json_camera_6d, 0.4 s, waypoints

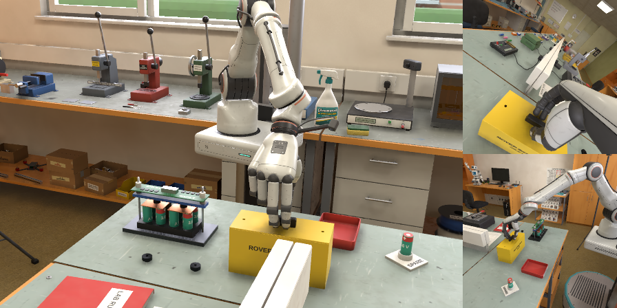R 121 148 1224, -1 96 29, -31 27 -91, 26, tips 21 42 176, 34 90 178, 9 89 178, -14 59 85, -31 56 79. Base. Camera 686, 2 -94 -33
{"arm": {"position": [0.121, 0.148, 1.224], "rotation": [0.952, 0.094, -0.293, -0.307, 0.273, -0.912], "gripper": 0.026, "thumb": [0.021, 0.042, 0.176], "index": [0.034, 0.090, 0.178], "middle": [0.009, 0.089, 0.178], "ring": [-0.014, 0.059, 0.085], "little": [-0.031, 0.056, 0.079]}, "base": [0.000, 0.000, 0.000]}

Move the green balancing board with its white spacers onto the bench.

{"arm": {"position": [0.121, 0.140, 1.222], "rotation": [0.952, 0.094, -0.293, -0.307, 0.273, -0.912], "gripper": 0.026, "thumb": [0.021, 0.043, 0.177], "index": [0.034, 0.091, 0.178], "middle": [0.009, 0.089, 0.178], "ring": [-0.014, 0.058, 0.093], "little": [-0.031, 0.057, 0.082]}, "base": [0.000, 0.000, 0.000]}
